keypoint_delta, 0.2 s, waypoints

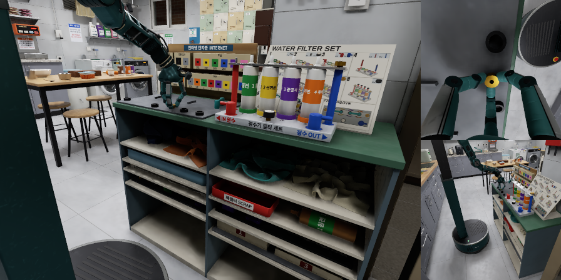R -154 196 941, 1 100 0, -90 1 -44, 20, tips 0 -18 151, 18 10 152, -14 8 152. Base. Camera 983, 1 35 94, 100 -2 0

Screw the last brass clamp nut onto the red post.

R491485496487500496514500510t500521489i472484482m527484481 B500500500
